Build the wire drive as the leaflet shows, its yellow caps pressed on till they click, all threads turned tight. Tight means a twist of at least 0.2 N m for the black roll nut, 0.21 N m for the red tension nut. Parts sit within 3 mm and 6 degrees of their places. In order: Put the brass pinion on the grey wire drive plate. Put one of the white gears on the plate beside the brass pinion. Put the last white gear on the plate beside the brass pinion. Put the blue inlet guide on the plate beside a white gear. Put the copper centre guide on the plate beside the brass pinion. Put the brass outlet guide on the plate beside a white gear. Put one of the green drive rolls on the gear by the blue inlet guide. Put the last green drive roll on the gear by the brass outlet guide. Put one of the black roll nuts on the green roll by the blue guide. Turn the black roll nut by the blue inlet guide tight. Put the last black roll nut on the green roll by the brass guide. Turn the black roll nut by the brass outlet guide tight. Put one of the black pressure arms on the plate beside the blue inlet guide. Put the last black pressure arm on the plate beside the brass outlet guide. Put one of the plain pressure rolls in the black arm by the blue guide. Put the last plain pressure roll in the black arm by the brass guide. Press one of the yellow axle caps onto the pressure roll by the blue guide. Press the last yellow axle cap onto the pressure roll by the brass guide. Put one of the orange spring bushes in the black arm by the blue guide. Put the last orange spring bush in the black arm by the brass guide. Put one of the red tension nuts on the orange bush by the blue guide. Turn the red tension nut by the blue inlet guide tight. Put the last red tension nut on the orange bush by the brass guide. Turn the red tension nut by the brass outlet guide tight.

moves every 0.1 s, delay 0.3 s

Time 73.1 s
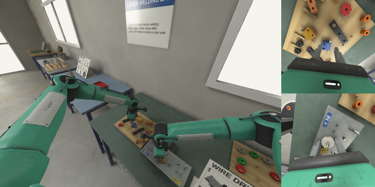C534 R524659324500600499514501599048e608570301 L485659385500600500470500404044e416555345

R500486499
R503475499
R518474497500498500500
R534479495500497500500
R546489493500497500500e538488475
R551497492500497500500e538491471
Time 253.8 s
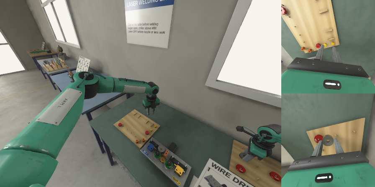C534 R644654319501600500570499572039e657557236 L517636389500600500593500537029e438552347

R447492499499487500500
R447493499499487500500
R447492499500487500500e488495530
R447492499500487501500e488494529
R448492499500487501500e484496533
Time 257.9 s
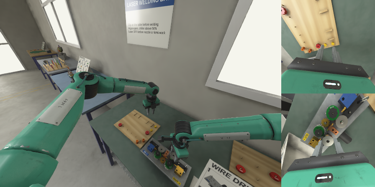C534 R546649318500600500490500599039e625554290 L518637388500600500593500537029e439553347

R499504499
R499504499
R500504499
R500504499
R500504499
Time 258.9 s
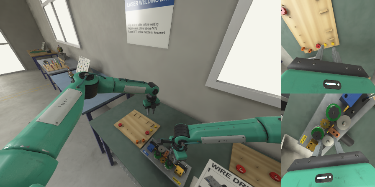C534 R545655318500600500490500599039e624558291 L518637388500600500593500537029e439553347

R500499499500500500510 L507509496500494500500
R500499499500500500505 L514521493500488500500
L519528491500484500500
L521530491500482500500e526516499
L518531492501484500500
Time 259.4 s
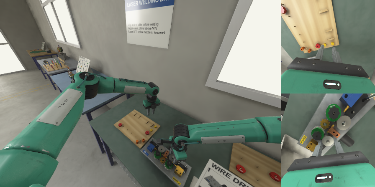C534 R545655318500600500490500599048e624558291 L519638388500600500591500541029e440554347

R500497499e498498501 L512528495501487500500
R501488500e500491499 L505520496500493500500
R504478502500500500506e504487495 L500512498500498500500
R516475510e512486488 L500505499
R529477518500500500507e517487483 L500501499
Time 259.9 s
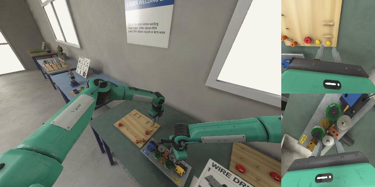C534 R545654318500600500490500599044e623557291 L528655384500600500576500565029e451562347

R536480523
R538483525500500500506
R539485525 L499499499
R539485525500500499506
R538484525
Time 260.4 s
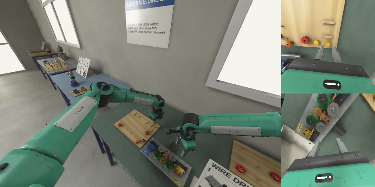C534 R557643326500600500490500600056e631549284 L529658384500600500575500567029e452564347

R537484525500500500505
R538485524e505496493
R538485524500500499505
R533486522
R528488518
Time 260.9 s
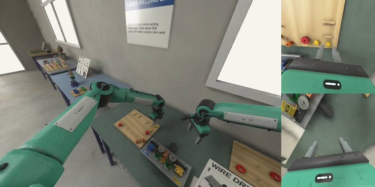C534 R579634340500600500490500599073e638548275 L529658384500600500575500567029e452564347

R521491514
R514493509
R507496504
hold
hold
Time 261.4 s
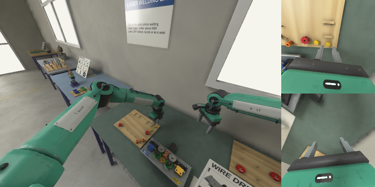C534 R596628351500600500490501599078e639546273 L529659384500600500575500567029e452564347

hold
hold
hold
R498498499 L498499499
R497498499
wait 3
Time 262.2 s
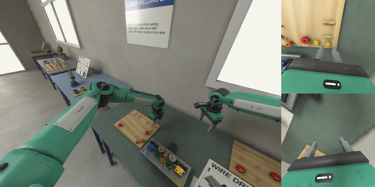C534 R598628353501600500490500599078e639546273 L528659384500600500575500567029e452564347

L499508499
L499516500
L499518500
L499515499
R499499499 L499512499
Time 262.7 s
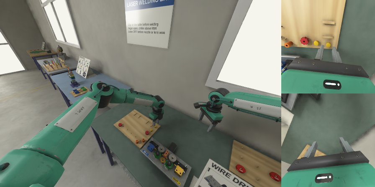C534 R598627353501600500490500599078e639546273 L528661384500600500575500567029e452565347

L499509499
L499505499
L499501499
hold
hold
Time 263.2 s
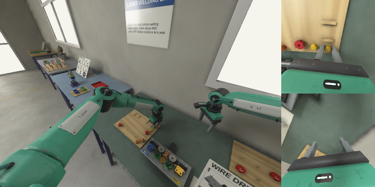C534 R598628353501600500490500599078e639546273 L528669384500600500575500566029e454571346

L499499499500500500480
hold
hold
hold
L499497499
L499488498
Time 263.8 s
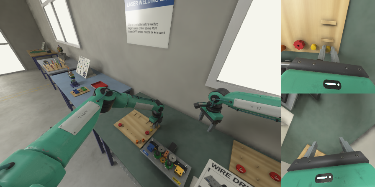C534 R598628353501600500490500599078e639546273 L529669384500600500575500566018e454572346

L499478494500499500500
L499474480500498500500e493478502
L499476466500498500500
L500479458500498500500
L501482454499498500500
L501484453499498500500e498484500
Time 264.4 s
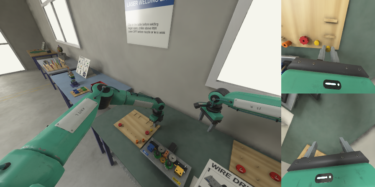C534 R598628353501600500490500599078e639546273 L529662380500600500574500568018e451565347

L501484454499498500500e500482499
L501484454499498500500e502483498
L500485454499497501500
L501484456
L501487459500498500500
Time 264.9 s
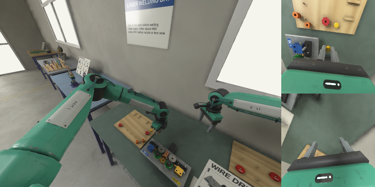C534 R598628353501600500490500599078e639547273 L530652357500600500571499570018e447554347

L500496468
L499505478
L499509489499499500500
L499508496
L499504499
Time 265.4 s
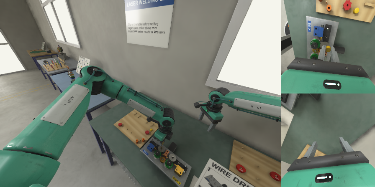C534 R598627353501600500490500599078e639546273 L531645335500600501568500573018e449546346

hold
hold
hold
hold
hold
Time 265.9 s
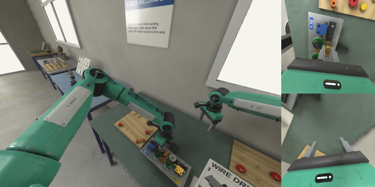C534 R598627353501600500490500599078e639546273 L531648332500600500567500574018e450548346

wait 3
L498501499e502499500
L497503500
L497503500
L498504499
L499504499
L499503500
L499503500
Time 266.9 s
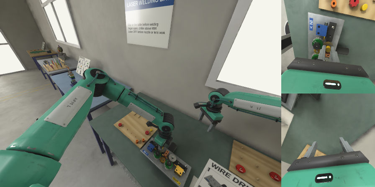C534 R598628353501600500490500599078e639546273 L530650332500600500567500574018e450549346

L498504499
L498503499
L499501499
L499503499
L499504499
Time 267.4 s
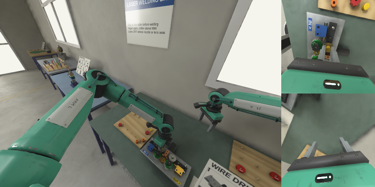C534 R598627353501600500490500599078e639546273 L530653332500600500567500574018e451551347

L499505499
L498506499
L498507499
L498508499
L498508499
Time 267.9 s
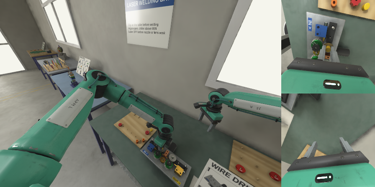C533 R598627353501600500490500599078e639547273 L530653333500600500567500574018e451551347

hold
hold
L498504499
L498500498500500500510
L498500498500500500506
L498499499
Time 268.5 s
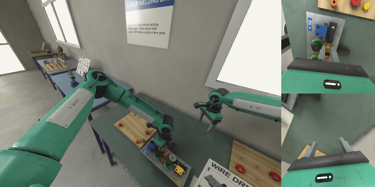C533 R598628353501600500490500599078e639547274 L530653333500600500567500574018e451551347

hold
hold
hold
hold
hold
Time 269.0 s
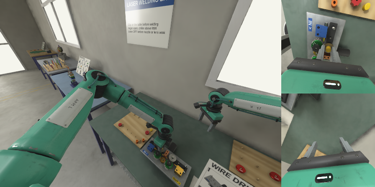C534 R598627353501600500490500599078e639546273 L530653332500600500568500574024e451551347

L499498499
L498489501500499500500
L497480505500496500500
L494482518500491500500e492489499
L492490531500486500503e489494500
L490496537500484500500
L489500539500483500500
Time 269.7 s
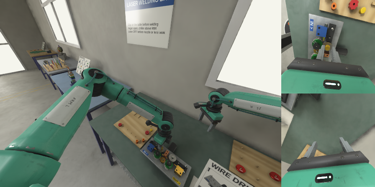C534 R598627353501600500490500599078e639546273 L529648334500600500564500577024e449549347

L490502539500483500500
L490501538500484500500
L490501537501484500500e496507501
L490502537501483500500e499507501
L491507536500484500500e501510501
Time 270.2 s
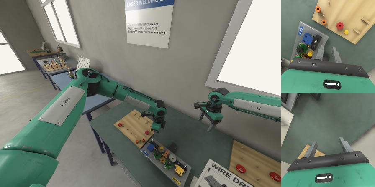C534 R598628353501600500490500599078e639546273 L524647355500600499537501593027e442549347

L491513532500485500500
L494519520501489500500
L497522509501494500500
L499518502501497500500
L499510499
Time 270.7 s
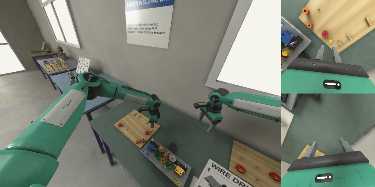C534 R598628353501600500490500599078e639546273 L520652375500600499508501600027e441554347

L499504499
hold
hold
hold
hold
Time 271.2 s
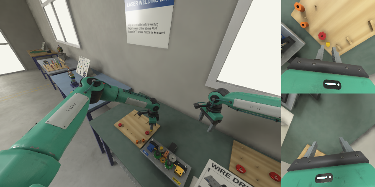C534 R598628353501600500490500599078e639546273 L519659376500600500504500600027e442559348

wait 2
L500507499
L500516498e508512500
L500518498e509513500
L500515499e507513500
Re498499502 L499512499500500499500e504512499
L499509499e505509500
Le504507500
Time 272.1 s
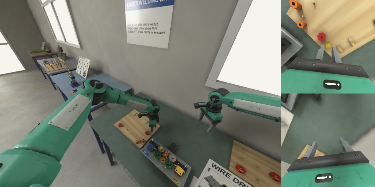C534 R598628353501600500490500599078e639546273 L520664376499600500505500600027e444562348

L499502498
hold
hold
L499499499500500500482
hold
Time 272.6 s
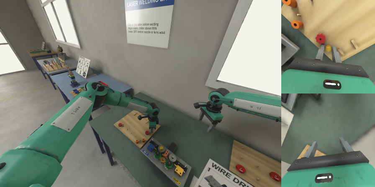C534 R598627353501600500490500599078e639546273 L520669376500600500505500600027e445565348

hold
hold
L499492498
L500479497
Re498501503 L504469489e499481500
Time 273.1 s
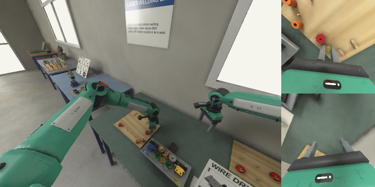C534 R598627353501600500490500599078e639546273 L520669376500600500505500600018e445565348

L509465475e501475499
L514468463e505479499
L517476456e510482498
L519483453e516486498
L520489451e518492498
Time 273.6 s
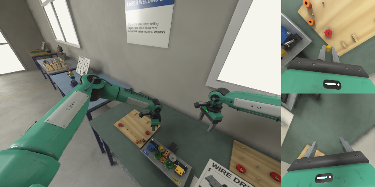C534 R598627353501600500490500599078e639545273 L523655368500600500504500600018e444555347

L520490451499500500500e522492497
L519491451e524493496
L519491451e525494495
L519491452e527494494
L517495458
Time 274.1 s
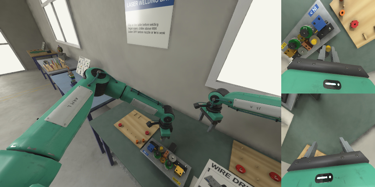C534 R598628353501600500490500599078e639546273 L534648342500600500504500600018e452548346

L513502467
L507508479
L502510491
L499508498
hold
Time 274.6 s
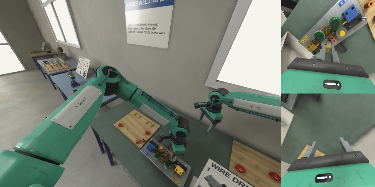C533 R598628353501600500490500599078e638546273 L544646321500600500505500600018e465545343

hold
hold
hold
hold
hold
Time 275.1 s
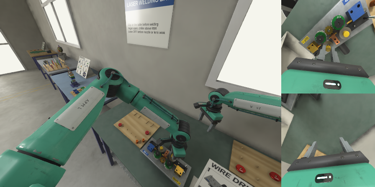C534 R598628353501600500490500599078e639546273 L544649320500600499504501600018e467547343

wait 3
L498500500
L498502500
L499503499
L499503499
L499503499
L499503499
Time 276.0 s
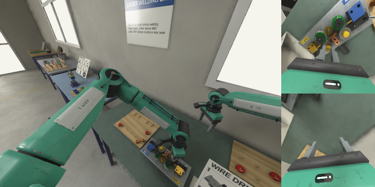C534 R598628353501600500490500599078e639546273 L544650320500600499504501600018e467548343

L498504499
L498503499
L499502499
L499502500
L499503500
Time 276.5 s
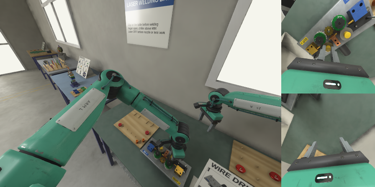C534 R598628353501600500490500599078e639546273 L544652320501600499505501600018e467549343

L499504500
L499505500
L498506500
L498507500
L498507500
hold
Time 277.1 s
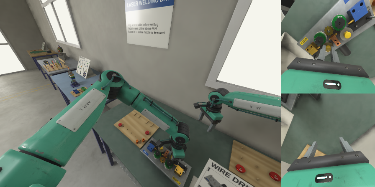C533 R598628353501600500490500599078e639546274 L544653320501600500505500600018e467550344

hold
L498504499
L498500499500500501510e503499499
L498500499500500501506e503498499
hold
hold
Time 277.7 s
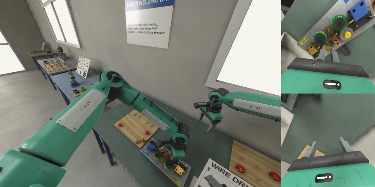C533 R598628353501600500490500599078e639546274 L544653320501600500505500600018e467550343

hold
hold
L499497499
L499487499
L497477501
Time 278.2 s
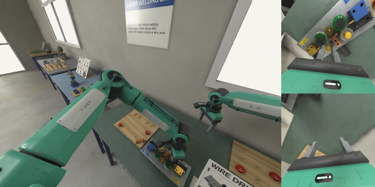C534 R598628353501600500490500599078e639546273 L544653320500600500505500600024e468549343

L485475507500496500500
L472479515500492500503e470485504
L463489521500490500500e463489505
L459498524500489500500e460496505
L458502525500488500500e459499504
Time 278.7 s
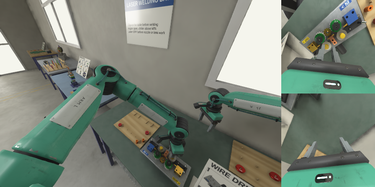C533 R598628353500600500490500599078e638546273 L539644322500600500500500600024e463544343

L457503526500488501500e460499502
L457503525500489501500e461499500
L457503524500489500500
L458503525500488500500
L458504525500488500500
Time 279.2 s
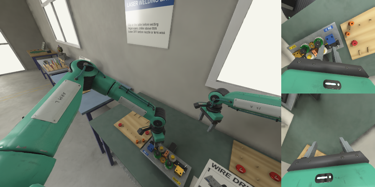C534 R598628353501600500490500599078e639546273 L518644336499600500479500598027e441540345

L463511522500489500500e465517497
L469520518501491501500e468529498
L481525511501494501500e482529500
L492525504500496500500e497521502
L499518500
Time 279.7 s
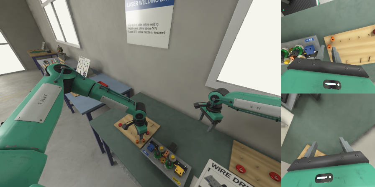C534 R598627353501600500490500599078e639546273 L496648349500600499458501591027e418543344

L501511498
L500505498
hold
hold
hold
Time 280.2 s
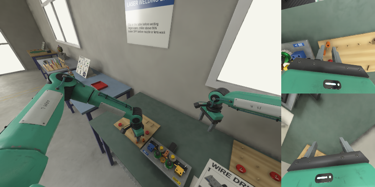C534 R598627353501600500490500599078e639546273 L493658351499600499454500589027e414553344

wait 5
L500508499
L500516499
L500517499
L499512500e501515501
L499506499e497514500
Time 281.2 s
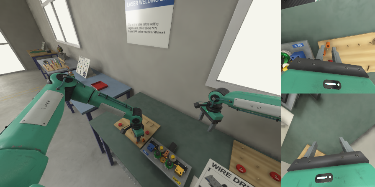C534 R598627353501600500490500599078e639546273 L493660352500600500454500589027e415554345

L499501499501500499482e495511499
Le496507499
L500498498
L501488499500499500500
L504477498500497500500
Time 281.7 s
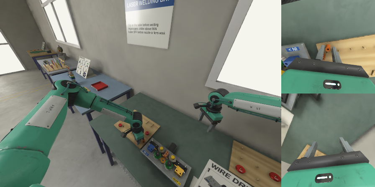C534 R598628353501600500490500599078e639546273 L493667352500600500454500589025e414561345

L513470495500492500500
L523466492500487500500e515484503
L530466490500484501500e525483505
L533468490500484501500e528486505
L533470490500485500500e527488504
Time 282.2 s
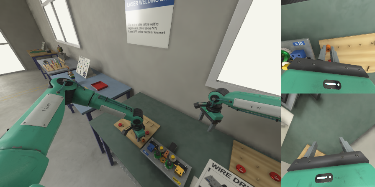C534 R598627353501600500490500599078e639546273 L496658351500600500449500586016e414557344

L530474490500486499500e525488502
L524484492500489499500e521495502
L517496494499492500500e518502502
L508504497
L502507499500499500500
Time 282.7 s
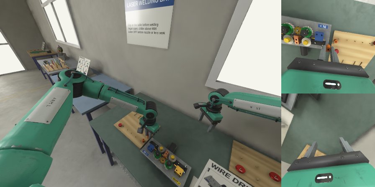C534 R598628353501600500490500599078e639546273 L513641346500600501426499567016e427549346

L499504499
hold
hold
hold
hold
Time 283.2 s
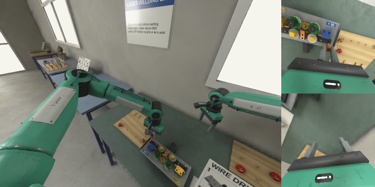C534 R598627353501600500490500599078e639546273 L518642344500600500421500561016e432549347

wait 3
L499500498
L498501498
L498502498
L498503499
L499504499
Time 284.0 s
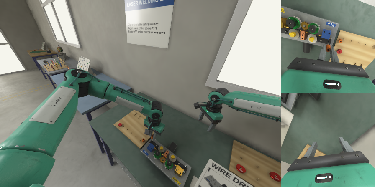C534 R598627353501600500490500599078e639546273 L518642344500600500421500562016e432549347

L499505499
L499505499
L499504499
L499504499
L499505499
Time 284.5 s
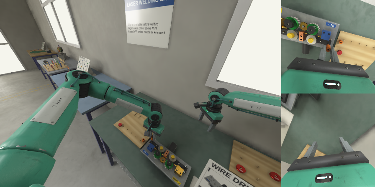C534 R598627353501600500490500599078e639546273 L517644344500600500421500562016e432551347

L499505499
L499504499
L499504499
L499504499
L499504499
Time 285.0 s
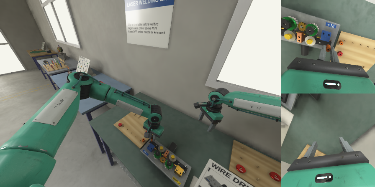C534 R598627353501600500490500599078e639546273 L517647344500600500421500562016e433553347

L500504499
L500505499
L499505499
L499504500
L499504500
